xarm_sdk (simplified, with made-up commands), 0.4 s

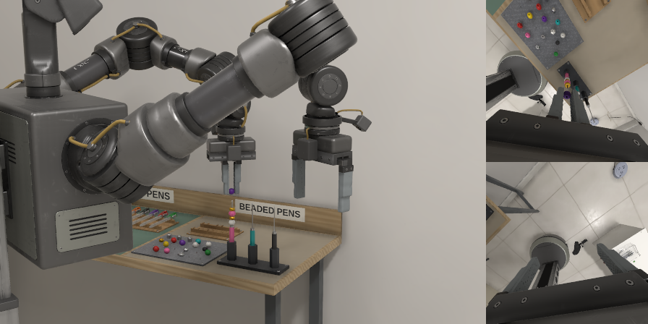R 427 -346 278, 0 0 -100, 0 -100 0, 110. L 543 102 187, 0 0 -100, 91 -41 0, 14. Camera -478 -1349 640, 58 79 -21, 81 -59 -1
right.set_servo_cartesian([427.4, -346.5, 277.9, 180.0, 0.0, 0.0])
right.set_gripper_position(850)
left.set_servo_cartesian([543.3, 101.6, 187.1, -179.9, 0.2, 65.6])
left.set_gripper_position(107)

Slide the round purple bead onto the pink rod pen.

right.set_servo_cartesian([427.6, -346.5, 277.8, 180.0, 0.1, -0.1])
left.set_servo_cartesian([544.4, 100.8, 167.0, -179.9, 0.2, 65.6])
left.set_gripper_position(85)
